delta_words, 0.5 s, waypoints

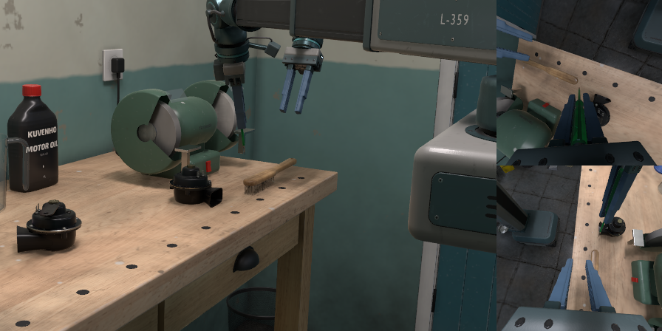R 103 213 1559, -21 87 -45, -90 1 44, 24. L -5 232 1468, 15 95 28, -1 28 -96, 14. Camera 1289, 1 22 98, 100 -4 0

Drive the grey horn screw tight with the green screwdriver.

R right 0 tipaway 0 L left 27 down 8 near 6 tipnear 12 ccw 43 tipright 6 close 14
